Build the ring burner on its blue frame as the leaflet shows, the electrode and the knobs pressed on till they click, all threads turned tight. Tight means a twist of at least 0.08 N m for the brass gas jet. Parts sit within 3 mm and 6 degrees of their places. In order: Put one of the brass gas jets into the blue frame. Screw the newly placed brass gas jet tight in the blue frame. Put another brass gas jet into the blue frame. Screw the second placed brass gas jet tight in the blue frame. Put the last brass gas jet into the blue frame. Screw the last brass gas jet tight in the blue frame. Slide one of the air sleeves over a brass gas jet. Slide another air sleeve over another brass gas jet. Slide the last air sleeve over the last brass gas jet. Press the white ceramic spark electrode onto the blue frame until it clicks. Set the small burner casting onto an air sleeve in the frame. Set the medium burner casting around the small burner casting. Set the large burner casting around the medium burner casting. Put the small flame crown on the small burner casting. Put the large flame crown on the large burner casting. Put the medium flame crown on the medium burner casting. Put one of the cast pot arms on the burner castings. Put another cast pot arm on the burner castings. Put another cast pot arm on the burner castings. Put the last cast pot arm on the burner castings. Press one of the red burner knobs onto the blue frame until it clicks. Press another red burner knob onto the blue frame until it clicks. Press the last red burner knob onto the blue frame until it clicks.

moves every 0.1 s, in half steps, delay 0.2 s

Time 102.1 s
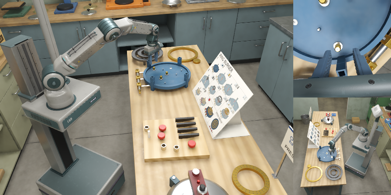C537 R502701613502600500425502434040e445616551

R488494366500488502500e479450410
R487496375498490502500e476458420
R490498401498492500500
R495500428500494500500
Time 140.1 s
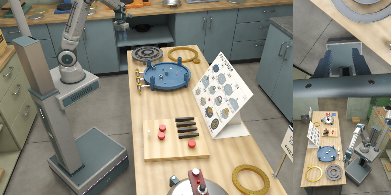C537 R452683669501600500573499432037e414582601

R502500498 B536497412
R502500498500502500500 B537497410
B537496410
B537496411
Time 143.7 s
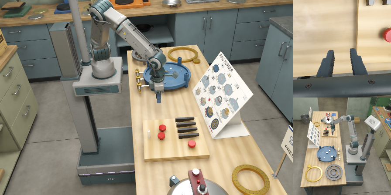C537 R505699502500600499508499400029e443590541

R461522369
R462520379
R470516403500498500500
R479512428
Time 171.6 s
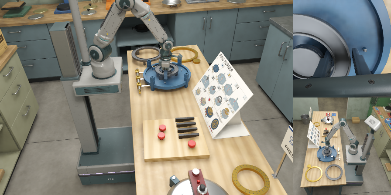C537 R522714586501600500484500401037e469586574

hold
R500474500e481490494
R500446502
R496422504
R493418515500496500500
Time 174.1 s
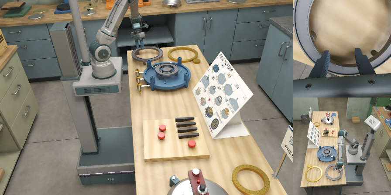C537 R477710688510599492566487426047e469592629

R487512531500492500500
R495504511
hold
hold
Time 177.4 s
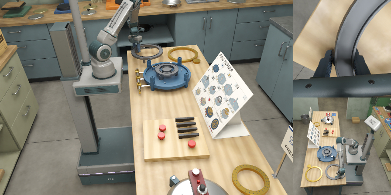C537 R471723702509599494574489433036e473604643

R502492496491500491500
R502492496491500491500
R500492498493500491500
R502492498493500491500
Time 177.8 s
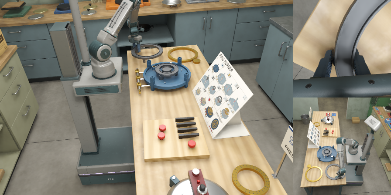C537 R471723702510599492573487433036e473604644

hold
R502490496
R503482490
R506474483
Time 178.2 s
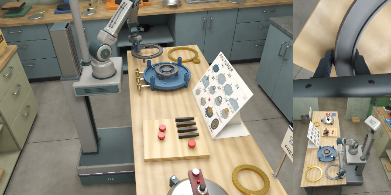C537 R472723702511599491573486433036e472604645

R509464473
R512456465
R518444456493498495500
R519438450e498458436
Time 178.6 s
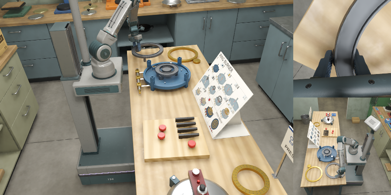C537 R472720699511599491573486433036e472601641

R523434445495500494500e493456428
R524434439495500494500e479452430
R527438431496500496500e468448427
R530442423496500496500e462450425
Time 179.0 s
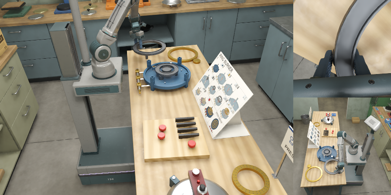C537 R476709690510599492574487434036e471593628

R536452414496500496500e459456428
R537460408496500496500e455460432
R537472406496500496500e454466440
R539480406e455472448
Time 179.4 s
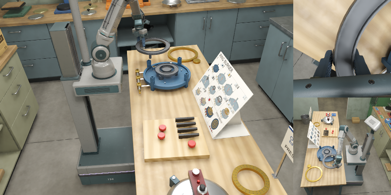C537 R482699675508600495575491434036e466584611

R539484406493500495500e457478456
R537484408496500496500e458480460
R534484414e461482468
R529486425493500495500e462486480
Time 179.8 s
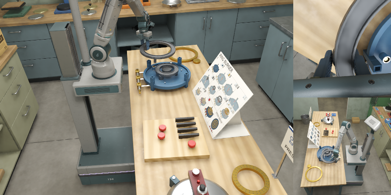C537 R490696655505600496576493435036e459579598

R522486439493500495500e467490487
R519488452e471490495
R513488467495500492500e474492505
R508490481e477494510
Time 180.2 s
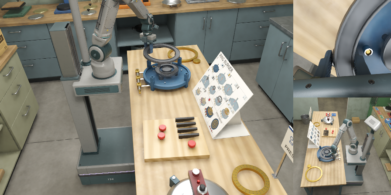C537 R496695639503600498576496435036e455577589

R505490485e481496512
R506490481e481496510
R511490469495500494500e482496504
R518492456e484498500
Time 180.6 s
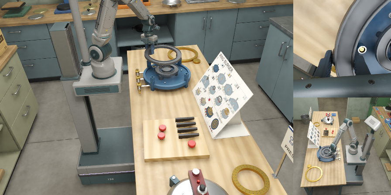C537 R498694635503600498576497435036e453576587

R523498445e485498495
R522502443495500492500e491500495
R517512454e504506496
R513522467e514510501
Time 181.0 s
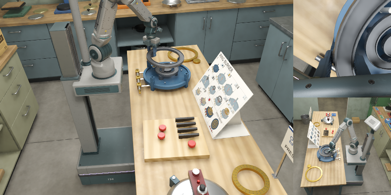C537 R501695626502600499577498436036e453577584

R506526481e515510511
R501518492e512506517
R500506496493500493500e500500520
Re494494521
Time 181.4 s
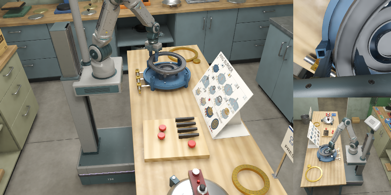C537 R504701620501600500577499436036e457579579

Re488492521
Re488492521
Re488492519
Re490492519
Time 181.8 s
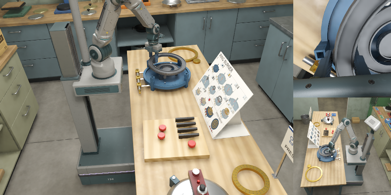C537 R504703620501600499577499436036e459580579

R502490496e486494520
R503488494495500492500e484494518
Re486492518
Re488492519
Re488492521
Re488492521
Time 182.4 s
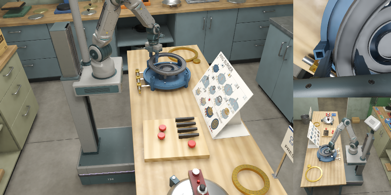C537 R504703619501600500577499436036e459580579

R500490496e486494522
Re488492521
R500492496e490496521
R502498498e494498521
R502506498e502502520
R500512498e506504519
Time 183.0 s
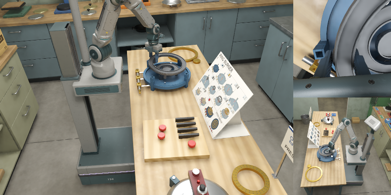C537 R504703619501600500577499436036e459580579

R500514498e508504521
R500514498e508504523
R500514496e508504523
R500512496e506504523
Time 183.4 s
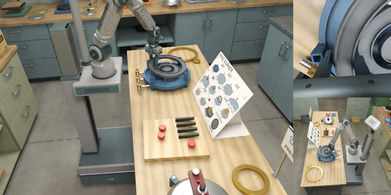C537 R504707619501600500577499436036e462582579

R502508496e502502524
R502504498e500500524
R502500498e496498524
R500496496e492496523
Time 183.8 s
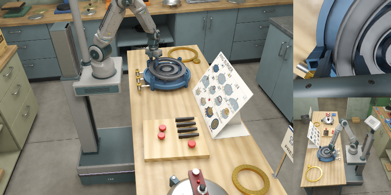C537 R504712619501600500577499436036e467584579

Re490492523
Re488492523
Re486490524
Re488492523
Re486492520
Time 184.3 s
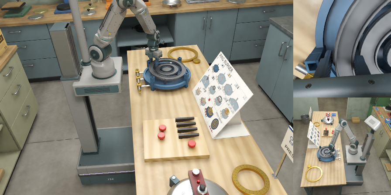C537 R504713619501600500577499436036e468584579

Re488492521
Re488492521
hold
hold
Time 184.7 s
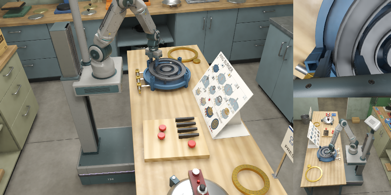C537 R504713619501600500577499436036e468584579

R502494498
R502496498
R500498498
R500498498
hold
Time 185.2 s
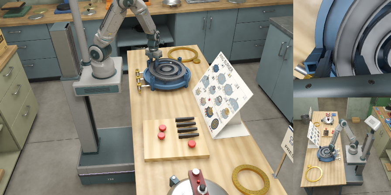C537 R504713619501600500577499436036e468584579

R502494498496500496500
hold
hold
R502492498495500494508
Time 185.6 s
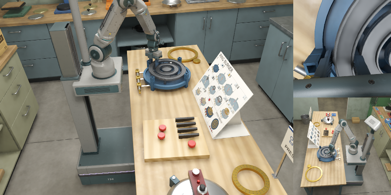C537 R504714619501600499577499436035e469585580

hold
hold
R500502498504500504508
R500496498
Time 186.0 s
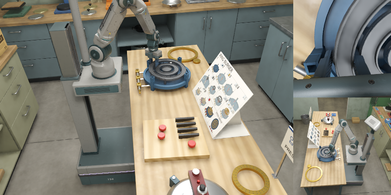C537 R504714619503600498577497436036e468584581

hold
R502502498
R502506498498500500508
hold
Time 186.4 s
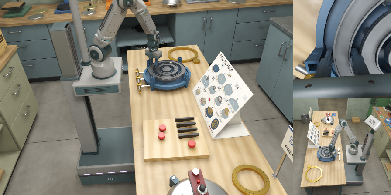C537 R504713619501600500577499436034e469585579

hold
R504502496500500500510
R504502496500500500503
hold
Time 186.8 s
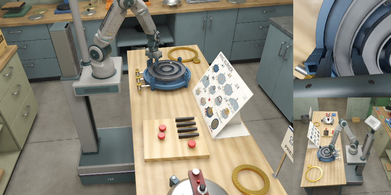C537 R504714619501600500577499436035e469585579

hold
hold
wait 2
R500476498
R500448498
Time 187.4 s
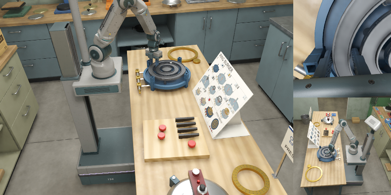C537 R504714619501600500577500436036e469585579

R502418498
R504406502500502500500
R521420512500512500500
R542446522500522500532
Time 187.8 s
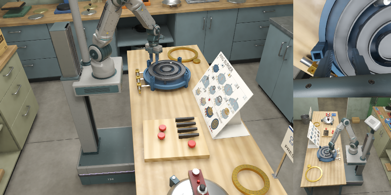C537 R504705619501600500577499436036e461581578

R574480535500538502500e553522503
R597502544500550502500e589540507
R612516553500558500500e603552522
R618518558500560498500
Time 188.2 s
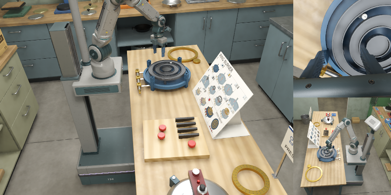C537 R515693624501600500562500422068e459579580

R618520558500562498500
R620520558500562500500
R620526558500560500500
R618532556500560498500e580582558
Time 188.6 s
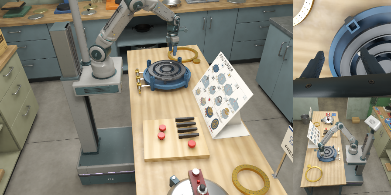C537 R537696634500600500529500404068e479591586

R616544555500560498500
R612552553500558498500
R606558550500554498500
R595558547502548496500
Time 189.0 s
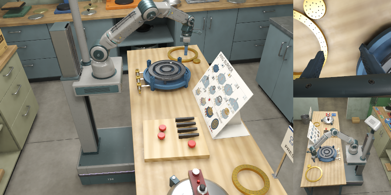C537 R564704647500600499480499402068e497608599

R578550536502538496500
R557536526500528498500
R531518513500516500500
hold
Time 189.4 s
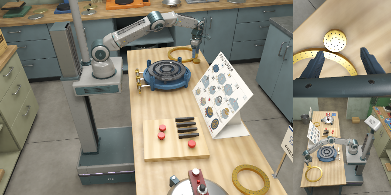C537 R581714655500600500453500412068e507631613

hold
hold
R500500500
hold
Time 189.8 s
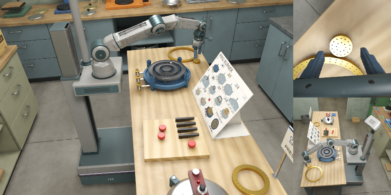C537 R585716657500600500446500416068e509638617

R500502500
R500502502
hold
hold
R500500500
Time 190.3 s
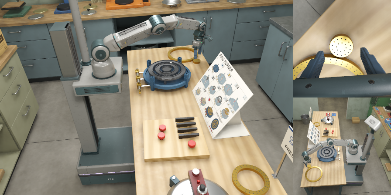C537 R585716657500600500447500415068e509638617

hold
R498506500
R498516500
R500530500
R500542502
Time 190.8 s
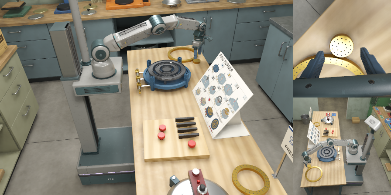C537 R585717657500600500447500415068e509638617

R500542502
R498532500
R500520500
R500512498
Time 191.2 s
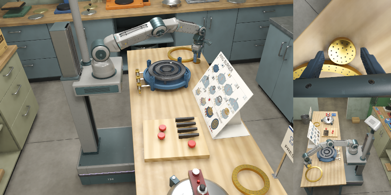C537 R585725658500600500447500415068e510642618

R500506500
hold
R500500500500500498460
R500500500500500498460
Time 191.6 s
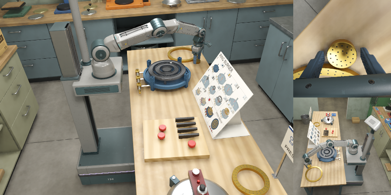C537 R585727657500600500447500415068e510644618

R500500500500500500460
R500500500500500500490
R500500500500500500490
R500500500500500500490
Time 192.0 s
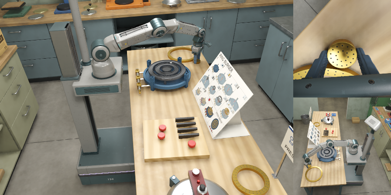C537 R585727658501600500447500415054e510643618

hold
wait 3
R500472500
R498444498
R489416489e488442477
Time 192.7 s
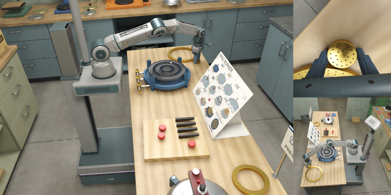C537 R585727658501600500447500415054e510643618

R475408474
R451414451
R427430431
R409444417
